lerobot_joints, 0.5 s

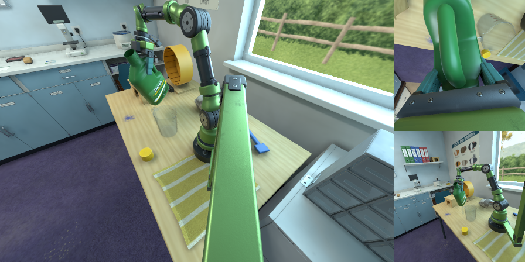R joints 53 20 21 74 -23 112 -140, 374 -196 304, 12 34 -93, -94 33 0, 80. Camera -6 420 549, 12 -70 -71, -99 -17 0
{"j1.pos": 52.8, "j2.pos": 20.2, "j3.pos": 20.8, "j4.pos": 74.3, "j5.pos": -23.0, "j6.pos": 111.9, "j7.pos": -140.2, "grip.pos": 85}

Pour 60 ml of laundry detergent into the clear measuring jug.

{"j1.pos": 56.6, "j2.pos": 2.8, "j3.pos": 19.1, "j4.pos": 94.3, "j5.pos": -32.3, "j6.pos": 98.8, "j7.pos": -155.3, "grip.pos": 75}
